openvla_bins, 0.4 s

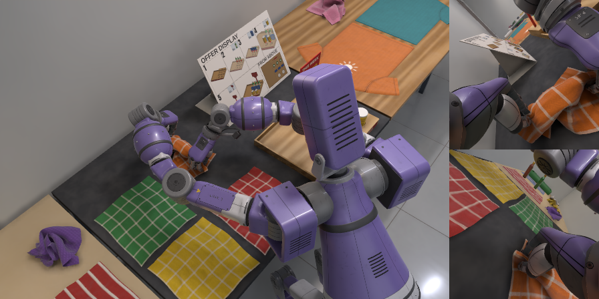R -85 63 1562, -7 57 82, -66 59 -46, 0, tips 16 42 123, 22 54 125, 4 52 124, -12 49 122. L -208 -55 1602, -7 57 82, -64 60 -48, 0, tips 15 -34 123, 20 -47 124, 4 -45 124, -12 -47 122. Base. Camera 1256, -3 -64 -77

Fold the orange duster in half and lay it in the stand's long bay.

130 124 120 128 128 128 0 128 128 128 128 127 128 128 128 128 128 127 128 129 126 124 126 131 126 0 128 128 128 128 128 128 128 128 128 128 128 128 128 128 128
